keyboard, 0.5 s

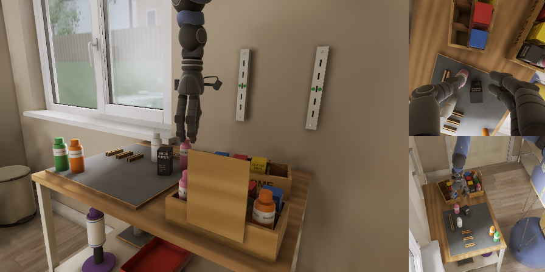R -35 151 653, 0 100 1, -20 1 -98, 50, tips 0 -37 177, 15 35 178, -15 35 178. Base. Camera 300, 1 24 97, 100 -4 0

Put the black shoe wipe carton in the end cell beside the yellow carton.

> a66 f3 w11 q6
